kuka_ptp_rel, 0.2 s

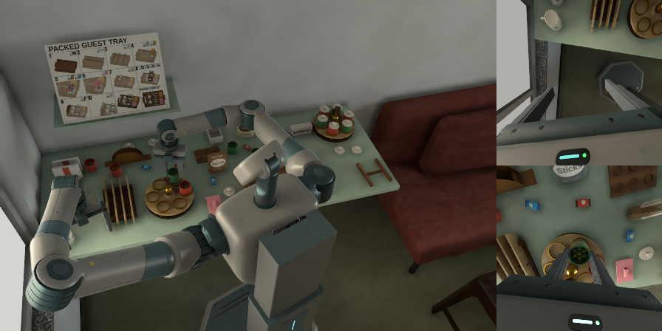R joints 87 5 -91 84 -93 89 -64, 600 81 100, 0 0 -100, -60 -80 0, 49. L joints 19 123 -15 128 119 -77 25, 345 495 290, 0 0 -100, 0 -100 0, 128. Torso joints 655. Base. Camera -576 509 1558, 54 -38 -75, -54 -84 4

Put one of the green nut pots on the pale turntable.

R: PTP_REL {A1 -0.18, A2 0.00, A3 -0.14, A4 0.03, A5 -0.17, A6 -0.17, A7 0.05}
R: GRIP(38.7)
